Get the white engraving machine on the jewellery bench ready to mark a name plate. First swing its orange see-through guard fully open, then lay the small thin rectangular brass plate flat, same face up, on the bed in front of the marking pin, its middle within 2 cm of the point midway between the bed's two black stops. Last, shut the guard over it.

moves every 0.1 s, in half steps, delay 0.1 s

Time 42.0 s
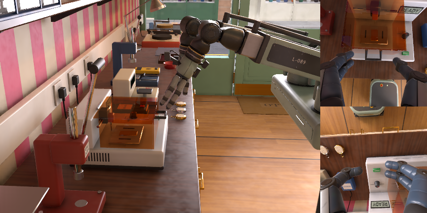C520 R521602565489599501493500400046t500468630i512531630m488531631e550547573 L508589523452587503507500600094t500556646i512445647m488444647e561543522

L530452499499500480500
L526460499498500482500
L522466499499500487500
L513478499499500491500
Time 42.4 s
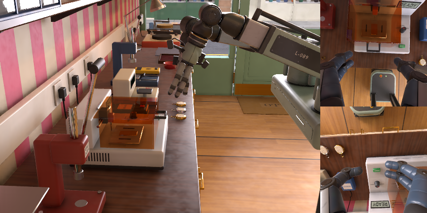C520 R521602565489599501493500400046t500468630i512531630m488531631e550547573 L514582523462592503507500600095t500557646i512444647m488445646e560534522

hold
hold
hold
hold
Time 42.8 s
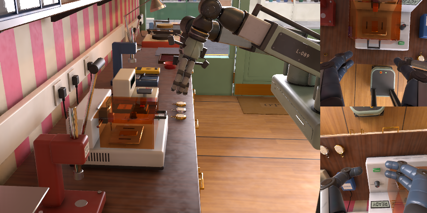C520 R521602565489599501493500400046t500468630i512531630m488531631e550547573 L515580522464593502507500600095t500557646i512444647m488445646e560533522

hold
hold
hold
hold
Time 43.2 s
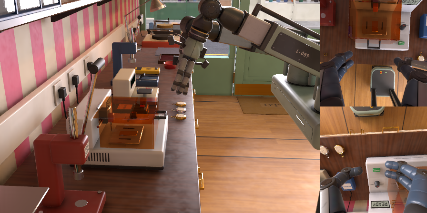C520 R521602565489599501493500400046t500468630i512531630m488531631e550547573 L515580522464593502507500600095t500557646i512444647m488445646e560533522

hold
hold
hold
hold
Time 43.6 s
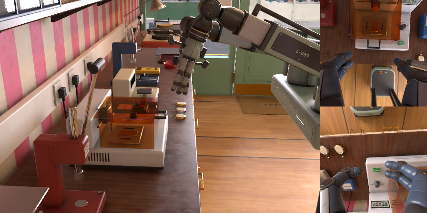C520 R521602565489599501493500400046t500468630i512531630m488531631e550547573 L515580522464593502507500600095t500557646i512444647m488445646e560533522

done
